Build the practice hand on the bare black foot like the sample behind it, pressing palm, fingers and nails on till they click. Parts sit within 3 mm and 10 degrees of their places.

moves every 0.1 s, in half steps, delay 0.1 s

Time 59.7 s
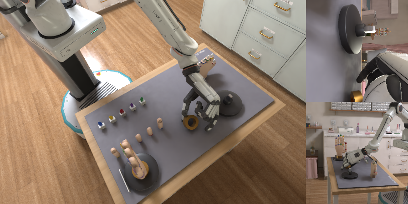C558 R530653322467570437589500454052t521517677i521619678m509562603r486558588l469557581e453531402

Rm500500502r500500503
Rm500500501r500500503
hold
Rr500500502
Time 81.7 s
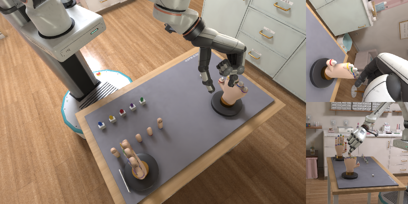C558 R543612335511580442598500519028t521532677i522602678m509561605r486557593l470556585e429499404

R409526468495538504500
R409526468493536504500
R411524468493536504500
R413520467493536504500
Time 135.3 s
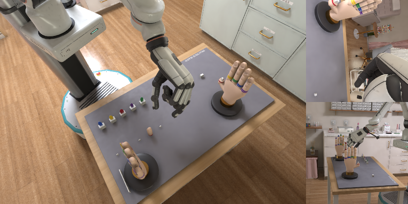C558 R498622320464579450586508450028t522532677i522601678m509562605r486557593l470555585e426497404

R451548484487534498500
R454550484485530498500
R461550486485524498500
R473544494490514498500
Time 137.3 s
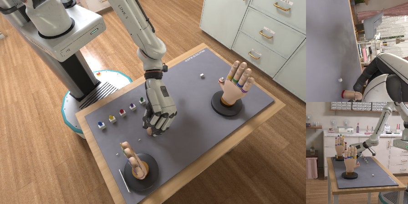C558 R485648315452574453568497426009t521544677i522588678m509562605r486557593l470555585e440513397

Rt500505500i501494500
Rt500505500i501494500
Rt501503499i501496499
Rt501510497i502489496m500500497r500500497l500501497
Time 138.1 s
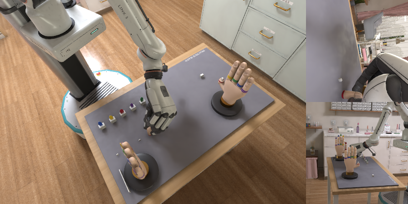C558 R485648315452574453568497426003t522548676i523582678m509562600r486557589l470556580e440513397

Rr500501496
R497496500m500500496r500501496l500501497
R497486500i502481493m500500496r499501496l500501497
R500470500
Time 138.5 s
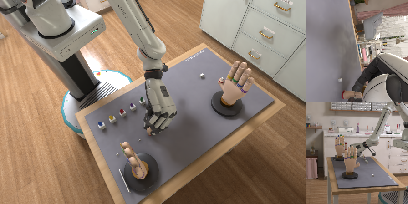C558 R485648315452574453568497426003t522548676i523583678m509562595r486558584l470557576e440513397

R501446502503496500500m500500496r499501497l500501497
R502430506507490502500
R512432516510482502500m500501497r500502498l500501498
R523448530512474505500
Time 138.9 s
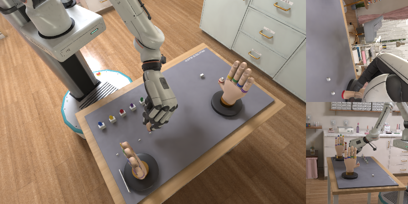C558 R487634317455575452573501432003t521548676i522582678m510562590r486559581l469559573e432503401

R534464542514468507500
R542476551515466505500m500501499r499502499
R545480554514466504500
R543482553511464504500
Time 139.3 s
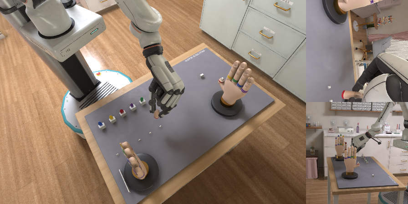C558 R496628327464578449588510453004t521548676i522582678m510564589r485561580l469559572e426497406

R542482554510464502500
R543482553511464501500
R545482554510464499500
R543482553510464499500
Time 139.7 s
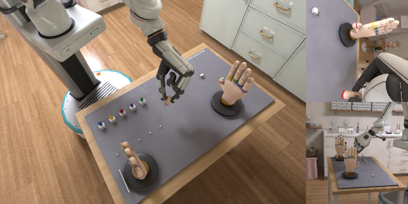C558 R507625339477581445597514480004t521548676i522582678m510564589r485561580l469559572e423493409

R546482550507462499500
R551482543505462496500
R557484535505464493500
R565482526503464492500
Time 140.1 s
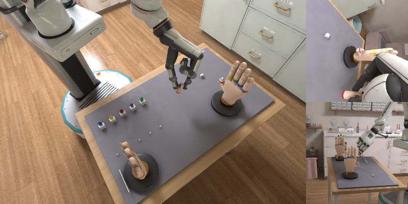C558 R519621349495582444599513509004t521548676i522582678m510564589r485561580l469559572e422492411

R568482520502462490500
R568482517501462489500
R570478516499464487500
R570478516497464484500
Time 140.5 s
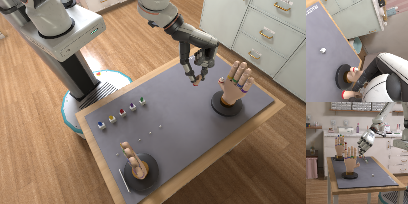C558 R536617353515582444593507536004t521548676i522582678m510564589r485561580l469559572e425495409

R570482516496464483500
R568484515496466483500
R559492512494470484500
R549502510495474486500
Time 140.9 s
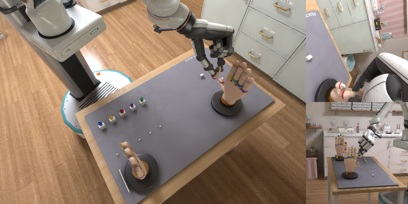C558 R552614357538576447582500558004t521548676i522582678m510564589r485561580l469559572e430499406

R529512506496484490500
R511518501
R503512500500498497500
hold
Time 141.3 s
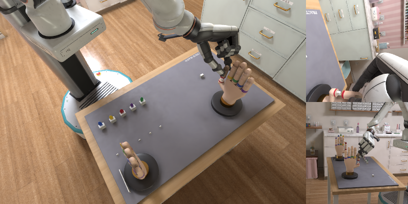C558 R557617358544573449577497563004t521548676i522582678m510564589r485561580l469559572e433503404

hold
hold
R497502500
R497506500
R497506500
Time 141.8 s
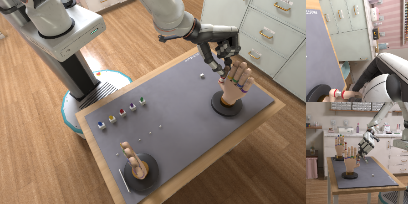C558 R557617358545573449577497564004t521548676i522582678m510564589r485561580l469559572e433503404

R497506500
R497508500
R497508500
R498504501
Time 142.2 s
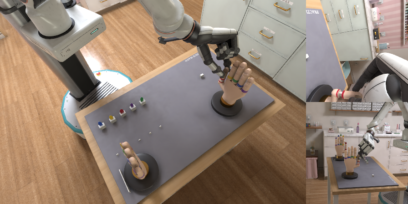C558 R557619358545573449577497564004t521548676i522582678m510564589r485561580l469559572e434504403

hold
hold
hold
R497500500t501509497i501491497
R497504500t500501500i500499500
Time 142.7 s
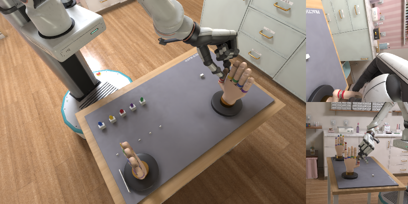C558 R557620358545573449577497563004t521548676i522582678m510564589r485561580l469559572e434504403

R497506500t500499500i500501500
Rt500499500i500502500
R497500500t500498500i500502500
Rt500498500i499502500
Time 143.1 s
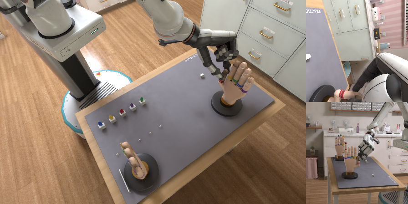C558 R557621358545573449577497563007t521546677i522585678m510564589r485561580l469559572e435505403

R497496500t500492500i499509500m500498506r500497504l501498504
R497488500t500487500i499514500m500499506r500498504l500498504
R497474497i499514500m499498511r500497509l501497508
R495462494m499500506r500500506
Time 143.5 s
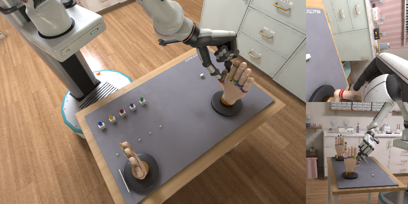C558 R557620358545573449577497564022t521536677i521596678m510563595r485559584l469557576e434504403

R488458489m499501506r500499504l501500505
R480466483501500502500m500500503r500500503l501500502
R473478478m500500503r500500503l501500503
R470492478m500500503r500500503
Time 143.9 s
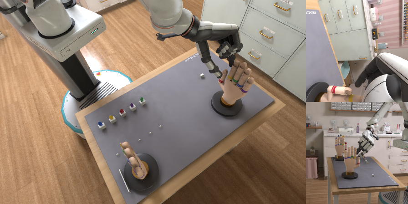C558 R554613356545574449577497564029t521532677i521602679m509562601r486558589l469556582e430501404

R478504484m500500503r500500503
R488512492r500499502l500500501
R492524497m500500502
R493530495
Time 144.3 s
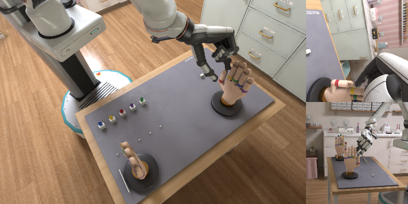C558 R550613353545574449577497564029t521532677i521602679m509562604r486558593l470556584e429500402

R492540497i501499500l501500500
R489550496i502498500
R490550495i502498500
R492542497
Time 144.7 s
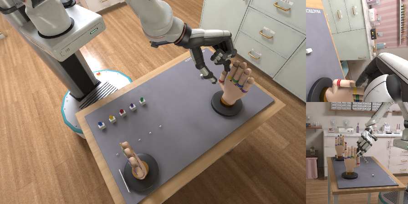C558 R550615352548572450576493564030t521532677i520604678m509562606r486557594l470556585e430501400

R497512500i503496500
R500482503i503495501
R503478503i503494500
R500486503i501495500
